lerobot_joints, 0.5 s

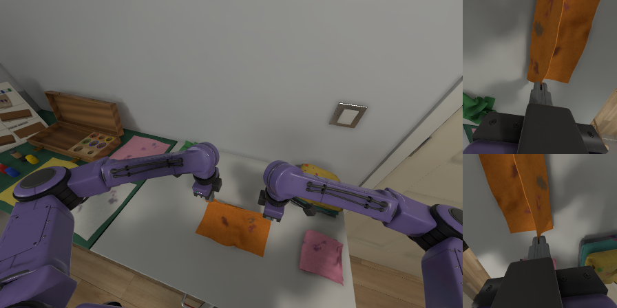R joints 75 41 99 123 -62 -117 42, 390 -93 911, 2 -1 -100, 98 -22 2, 2. L joints 82 44 93 116 -63 -109 4, 437 116 912, 3 0 -100, -97 22 -3, 2. Torso joints 737. Base. Head 6 46. Camera 131 8 1454, 69 7 -72, 10 -100 0
{"right_j1.pos": 74.8, "right_j2.pos": 41.2, "right_j3.pos": 99.0, "right_j4.pos": 122.9, "right_j5.pos": -62.1, "right_j6.pos": -117.3, "right_j7.pos": 42.3, "right_grip.pos": 2, "left_j1.pos": 81.8, "left_j2.pos": 43.7, "left_j3.pos": 93.4, "left_j4.pos": 115.5, "left_j5.pos": -62.9, "left_j6.pos": -109.1, "left_j7.pos": 3.9, "left_grip.pos": 2, "t1.pos": 736.5, "forward.pos": 0.0, "left.pos": 0.0, "turn_left.pos": 0.0, "pan.pos": 5.7, "tilt.pos": 45.8}

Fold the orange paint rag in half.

{"right_j1.pos": 70.0, "right_j2.pos": 40.4, "right_j3.pos": 94.3, "right_j4.pos": 130.5, "right_j5.pos": -72.3, "right_j6.pos": -115.3, "right_j7.pos": 50.0, "right_grip.pos": 0, "left_j1.pos": 75.1, "left_j2.pos": 49.5, "left_j3.pos": 92.1, "left_j4.pos": 126.2, "left_j5.pos": -73.2, "left_j6.pos": -105.1, "left_j7.pos": 7.3, "left_grip.pos": 1, "t1.pos": 736.9, "forward.pos": 0.0, "left.pos": 0.0, "turn_left.pos": 0.0, "pan.pos": 5.8, "tilt.pos": 45.8}
